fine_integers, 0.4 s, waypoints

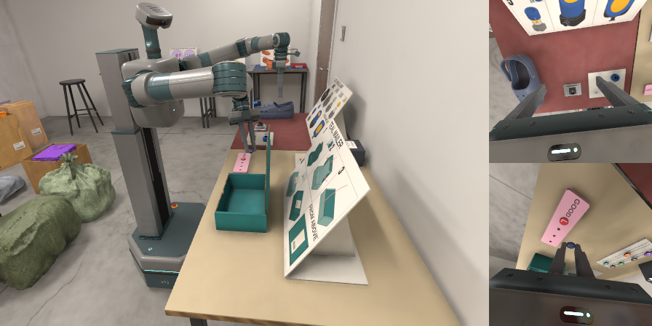R 501 -209 892, 22 -47 -86, 92 40 1, 22. L 628 243 1030, 0 0 -100, 0 -100 0, 128. Base. Camera 599 -1239 1367, -11 88 -46, 99 10 -4
50121,-20891,89210,14546,22197,-3909,2174,62751,24262,103013,31412,9,-36,12800,0,0,0

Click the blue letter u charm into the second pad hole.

46268,-21809,89527,17542,20406,-4873,1856,62737,24241,102994,31424,9,-24,12800,0,0,1
